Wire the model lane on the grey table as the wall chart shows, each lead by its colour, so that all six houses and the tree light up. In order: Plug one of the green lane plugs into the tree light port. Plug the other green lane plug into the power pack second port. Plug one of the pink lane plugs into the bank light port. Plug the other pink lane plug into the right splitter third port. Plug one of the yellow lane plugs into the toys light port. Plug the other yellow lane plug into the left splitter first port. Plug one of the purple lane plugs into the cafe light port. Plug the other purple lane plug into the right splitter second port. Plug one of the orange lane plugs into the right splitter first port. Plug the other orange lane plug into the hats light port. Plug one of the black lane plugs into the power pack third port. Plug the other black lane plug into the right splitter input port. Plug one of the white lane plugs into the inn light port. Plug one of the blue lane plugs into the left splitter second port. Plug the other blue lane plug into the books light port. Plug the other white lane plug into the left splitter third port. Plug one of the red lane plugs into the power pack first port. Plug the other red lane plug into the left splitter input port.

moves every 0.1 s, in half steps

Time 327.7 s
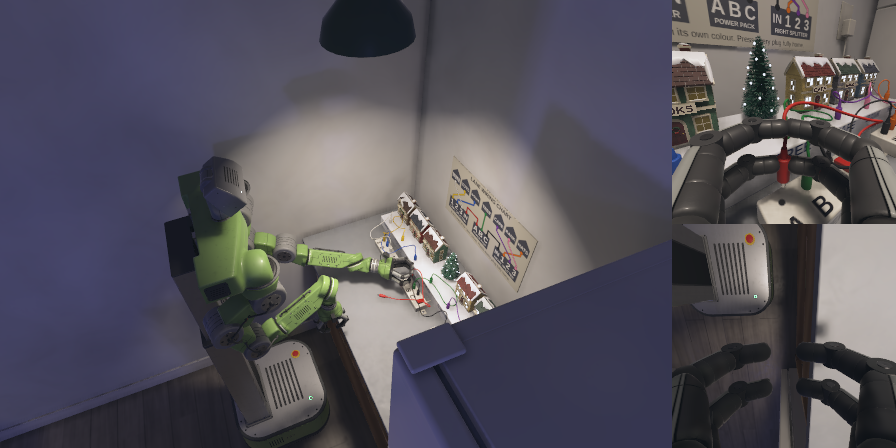C546 R467872475500600500593500536020t519482631i518518631m482519631r482481631e403827436 L553859527597503476476500403000t518506632i518496630m482489629r482511629e421827540

hold
hold
hold
hold
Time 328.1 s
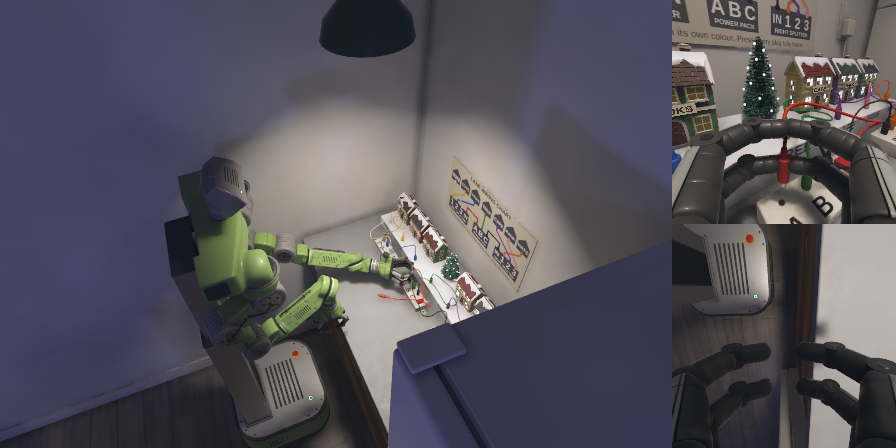C546 R467872475500600500593500536020t519482631i518518631m482519631r482481631e403827436 L553859527597503476476500403000t518506632i518496630m482489629r482511629e421827540

hold
hold
hold
hold
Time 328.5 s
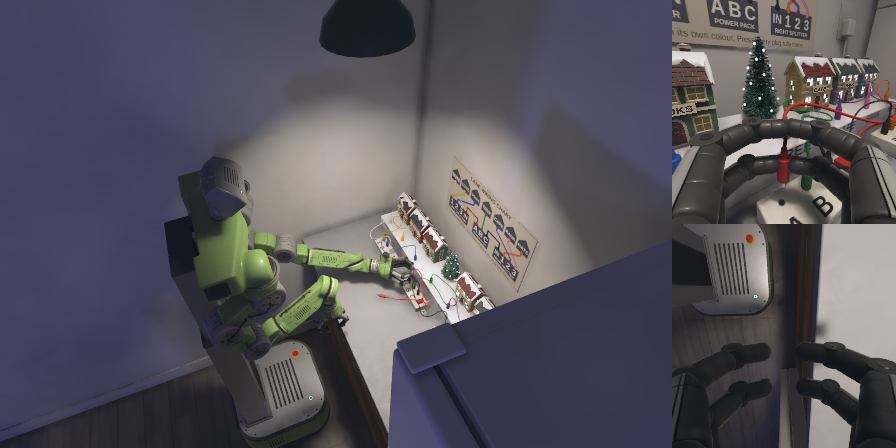C546 R467872475500600500593500536020t519482631i518518631m482519631r482481631e403827436 L553859527597503476476500403000t518506632i518496630m482489629r482511629e421827540

hold
hold
hold
hold
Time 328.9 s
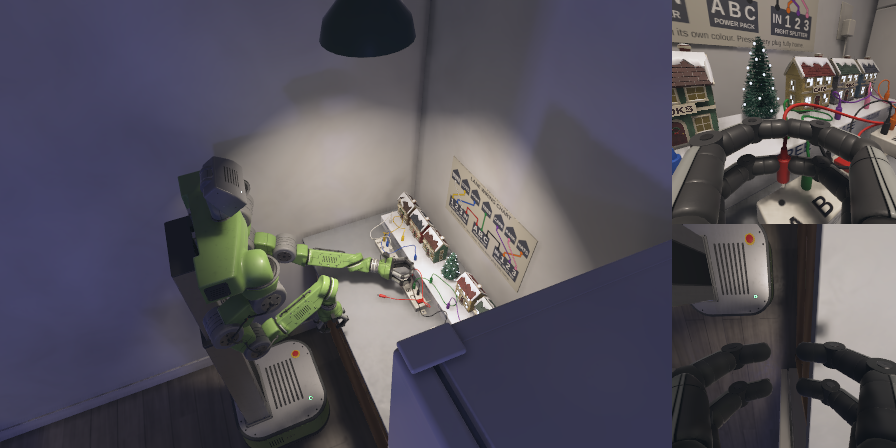C546 R467872475500600500593500536020t519482631i518518631m482519631r482481631e403827436 L553859527597503476476500403000t518506632i518496630m482489629r482511629e421827540

hold
hold
L496510500
L492520502
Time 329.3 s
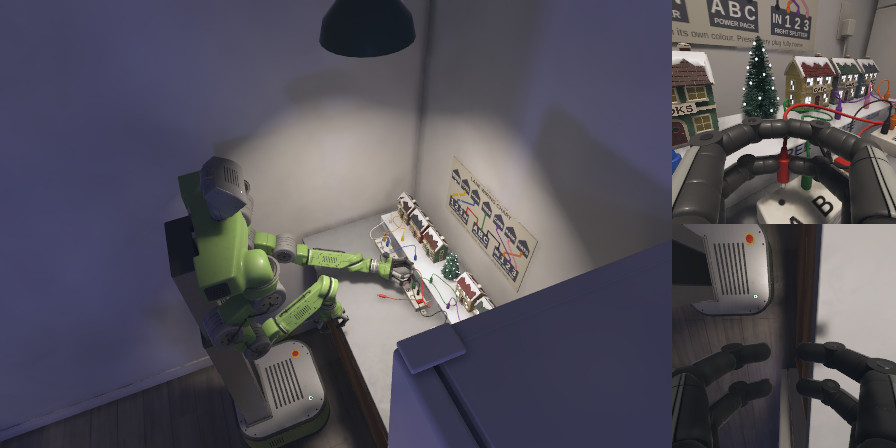C546 R467872475500600500593500536020t519482631i518518631m482519631r482481631e403827436 L553859527597503476475500403000t518506632i518496630m482489629r482511629e421827540

L495522503
L497520502
L498520501
L497520499
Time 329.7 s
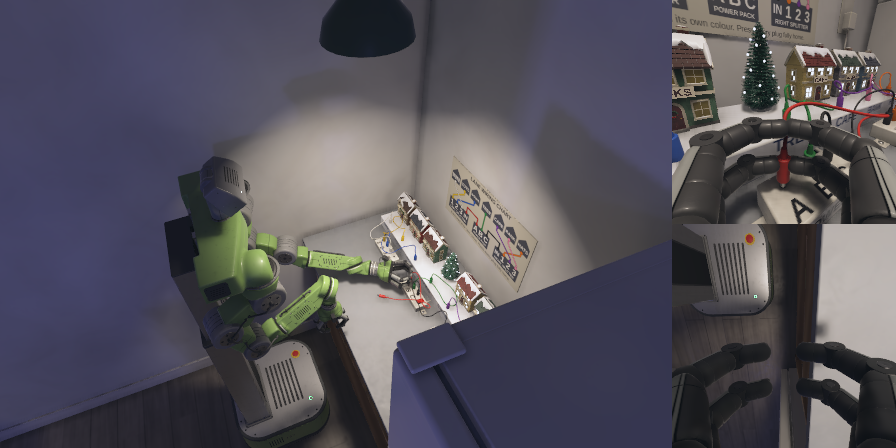C546 R467872475500600500593500536020t519482631i518518631m482519631r482481631e403827436 L553864528597503475475500403000t518506632i518496630m482489630r482511629e422830541

L496522500501500502500
L492530502502500503500
L492538502502500508500m500528479
L492544502502500511500
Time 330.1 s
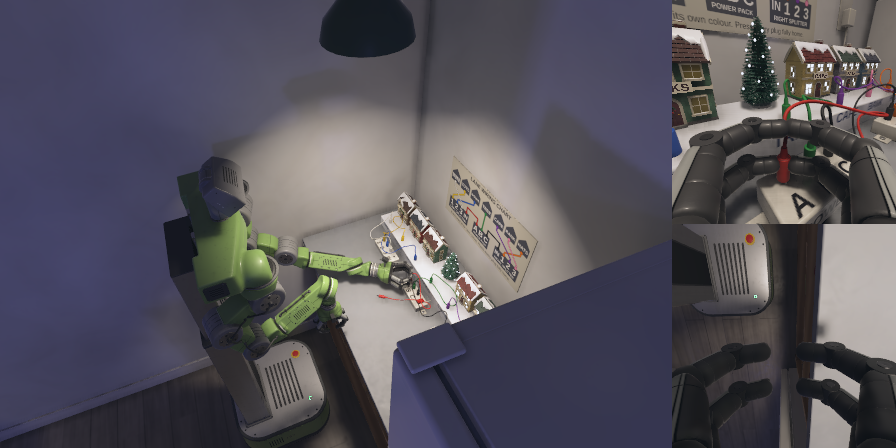C546 R467871475501600500593499536020t519482631i518518631m482519631r482481631e403827436 L553867528597504475475501403000t518506632i518496630m482489630r482511630e423831541

L494538501502500511500
L494540501502500511500
hold
L492536502
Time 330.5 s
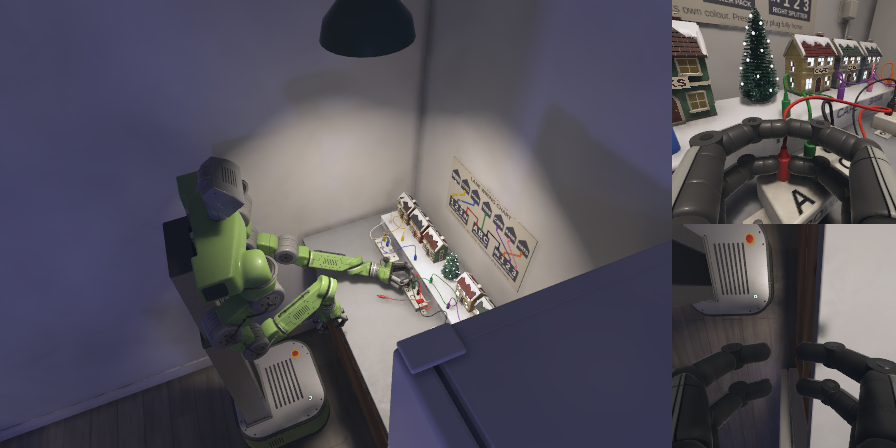C546 R466871475501600500593499536020t519482631i518518631m482519631r482481631e403827436 L553867528597507475475502403000t518506632i518496630m482489630r482511629e424829541

L492524502
L492512502
L492510502m500528478
hold
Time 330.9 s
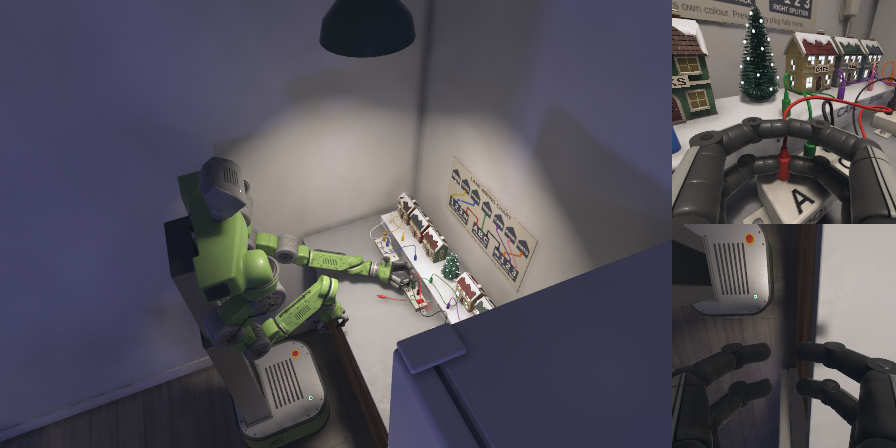C546 R467872475500600500593500536020t519482631i518518631m482519631r482481631e403827436 L553867528596509475475501403000t518506632i518496630m482489630r482511630e423828541

L494510501
hold
hold
L496504500t500486487i500519485m500521485r500479485
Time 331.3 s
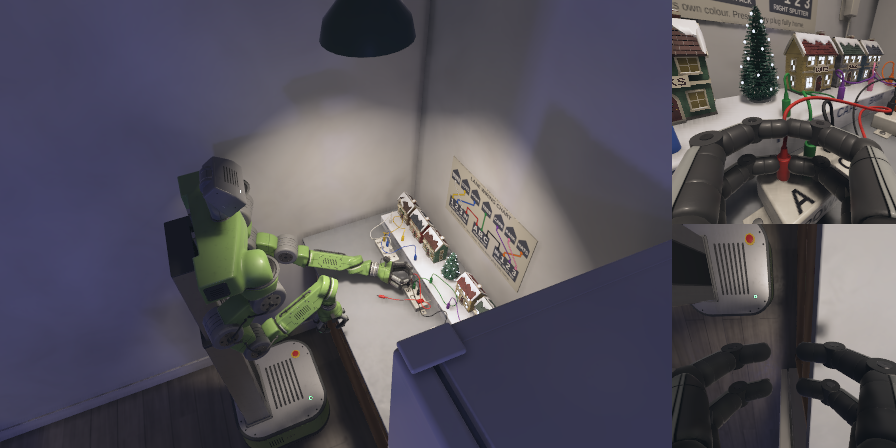C546 R467872475500600500593500536020t519482631i518518631m482519631r482481631e403827436 L553867528596509475475501403000t518506632i518496630m482489630r482511630e423828541

L497500499500500500500t500500496i500501496m500505495r500494495
Lt500510498i500487501m500494500r500506500
L496498500t500512500i500484502m500492501r500508501
L486494504t500511500i500483503m500491501r500508501
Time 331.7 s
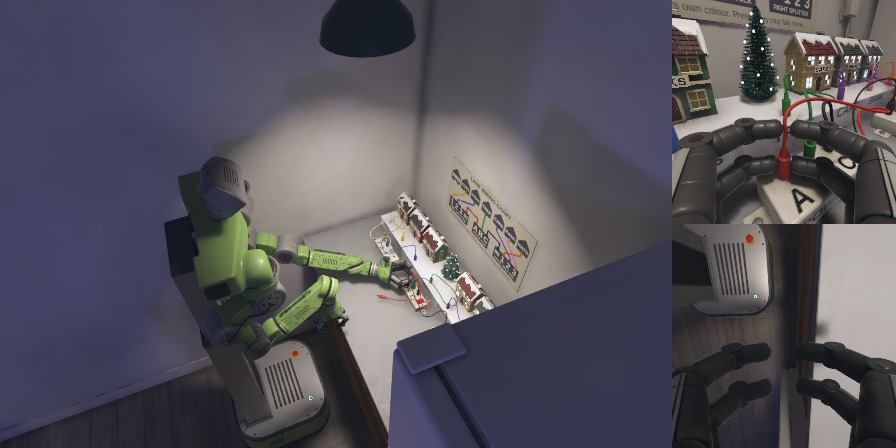C546 R467872476500600500593500536020t519482631i518518631m482519631r482481631e403827436 L553867528596509475475501403011t518515630i518488629m482485630r482515630e422828541

L474482506t500504500i500492501m500495501r500504501
L465460507501496502500i500498500m500499500
L463440508500490504500i500501500r500499500
L468430505502480511500
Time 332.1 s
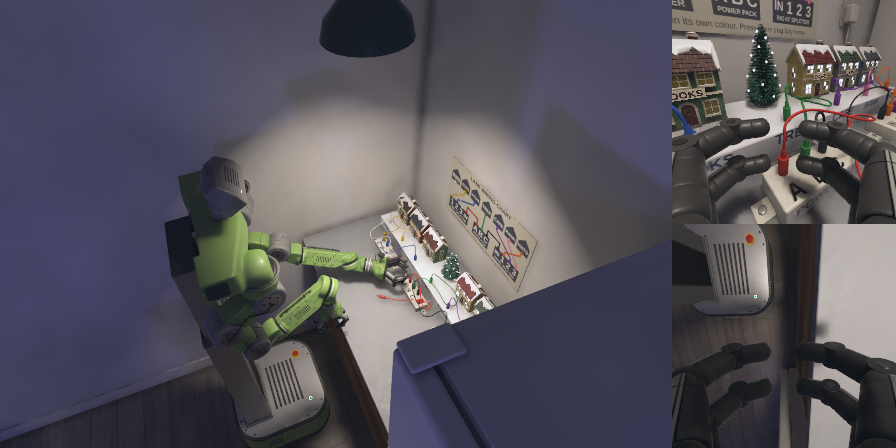C546 R467872475500600500593500536020t519482631i518518631m482519631r482481631e403827436 L546860529597511478478501402023t518519630i518480630m482481630r482519630e414824540

L478430501501470513500i500501500
L489446502502472511500
L495474499502480511500e488486491
L496490498500484512500
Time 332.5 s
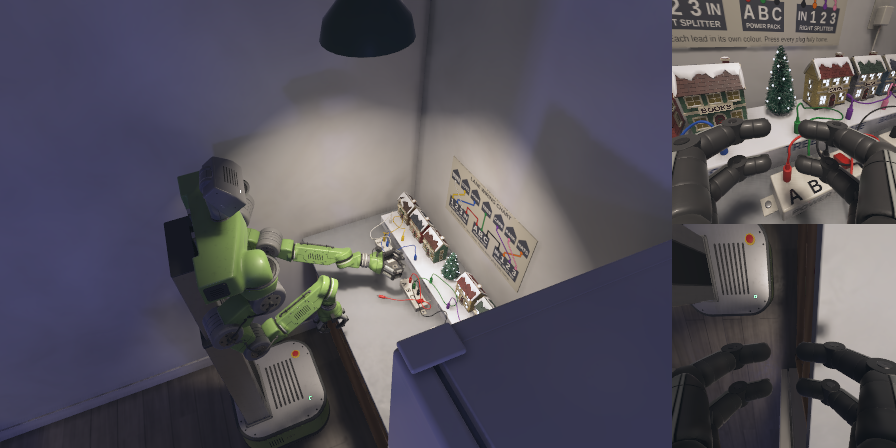C546 R467872475500600500593500536020t519482631i518518631m482519631r482481631e403828436 L543849530598520497496501400022t518519630i518481630m482481630r482518630e408815538

L495492496500486512500
L495486499502484511500
L494484497498476517500
L493482495497466523500
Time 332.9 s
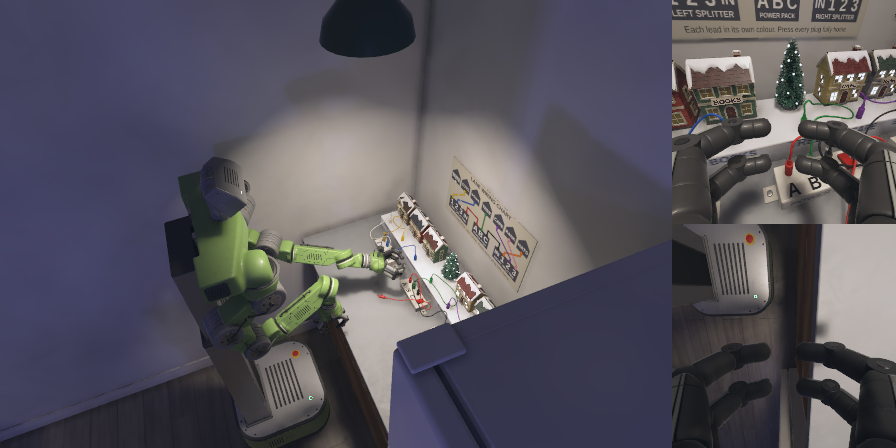C546 R467872476500600500593500536020t519482631i518518631m482519631r482481631e404828436 L542847530595530509509500400022t518519630i518481630m482481630r482518630e408816536

L491484493495462531500
L490488492491466540500
L488496488484476551500
L484504484481488562500
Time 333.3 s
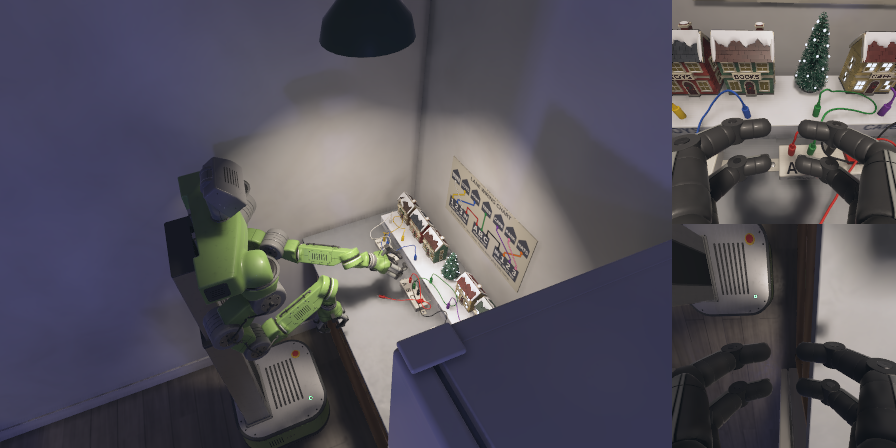C546 R467872475500600500593500536020t519482631i518518631m482519631r482481631e404828436 L540847529579556527532500405022t518519630i518481630m482481630r482518630e416809531

L481512479480508569500
L478520474480526569500
L474526471485538569500
L470532469490546566500
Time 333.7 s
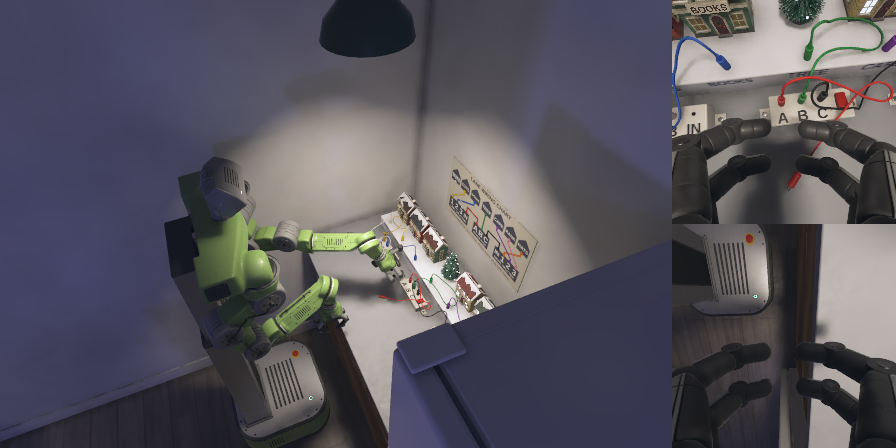C546 R467872475501600500593500536020t519482631i518518631m482519631r482481631e403828436 L535852523544589509517502401022t518519630i518481630m482481630r482518630e431798531

L468538465493552560500
L465548465499552554500
L467562468504548542500
L474570476504542530500
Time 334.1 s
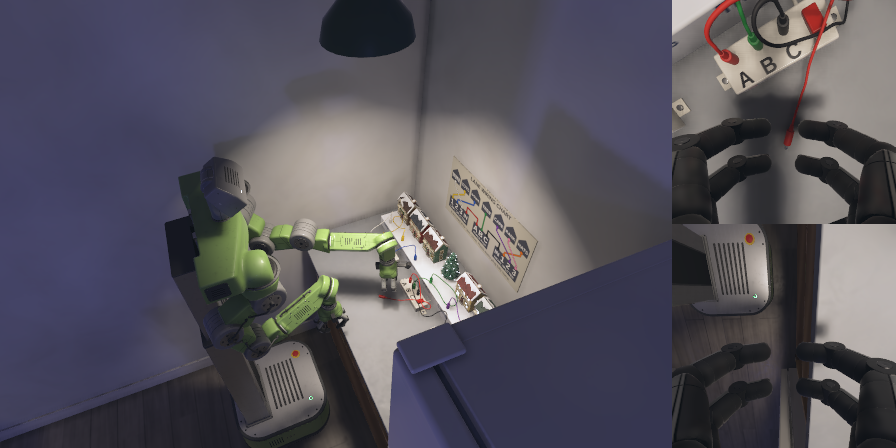C546 R467872475501600500593500536020t519482631i518518631m482519631r482481631e403828436 L527863515508600499480501402022t518519630i518481630m482481630r482518630e446796529

L483560487502528515500
L493540495500514504500
L496520500
hold
